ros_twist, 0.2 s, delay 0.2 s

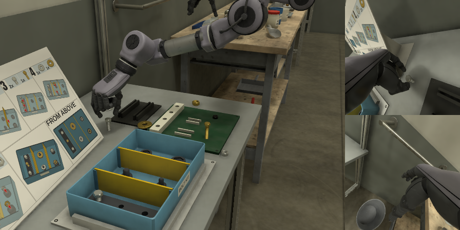R 390 -270 242, 0 0 -100, 100 0 0, 96, tips 15 -12 123, 26 105 124, 5 106 125, -16 106 122, -40 102 103. L 459 409 52, 0 0 -100, -62 -79 0, 18, tips 15 -24 124, 22 -69 125, 5 -43 74, -11 -40 66, -27 -37 59. Base. Camera -91 1225 513, 35 -83 -44, -92 -38 0

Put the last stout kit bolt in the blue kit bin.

right_twist: {linear: {x: 0.000, y: 0.000, z: 0.000}, angular: {x: 0.00, y: 0.00, z: 0.00}}
right_gripper: {position: 0.096}
right_thumb: {thumb_x: 0.000, thumb_y: 0.000, thumb_z: 0.000}
right_index: {index_x: 0.000, index_y: 0.000, index_z: 0.000}
right_middle: {middle_x: 0.000, middle_y: 0.000, middle_z: 0.000}
right_ring: {ring_x: 0.000, ring_y: 0.000, ring_z: 0.000}
right_little: {little_x: 0.000, little_y: 0.000, little_z: 0.000}
left_twist: {linear: {x: 0.001, y: 0.000, z: -0.016}, angular: {x: 0.00, y: 0.00, z: 0.00}}
left_gripper: {position: 0.017}
left_thumb: {thumb_x: 0.000, thumb_y: 0.000, thumb_z: 0.000}
left_index: {index_x: 0.000, index_y: 0.000, index_z: 0.000}
left_middle: {middle_x: 0.000, middle_y: 0.000, middle_z: 0.000}
left_ring: {ring_x: 0.000, ring_y: 0.000, ring_z: 0.000}
left_little: {little_x: 0.000, little_y: 0.000, little_z: 0.000}
cmd_vel: {linear: {x: 0.000, y: 0.000}, angular: {z: 0.00}}
